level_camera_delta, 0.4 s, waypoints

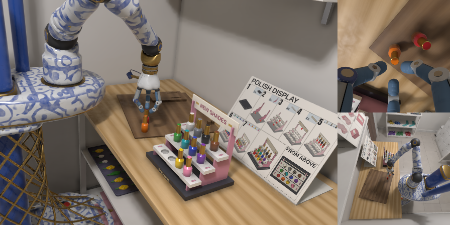R -37 513 1115, 0 100 0, 86 0 51, 25, tips 0 -21 146, 18 10 146, -18 10 146. Base. Camera 626, 4 42 90, 100 -10 0

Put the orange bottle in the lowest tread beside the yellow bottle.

R498511506501500500499t500501499i500500500m500500500 B500500500
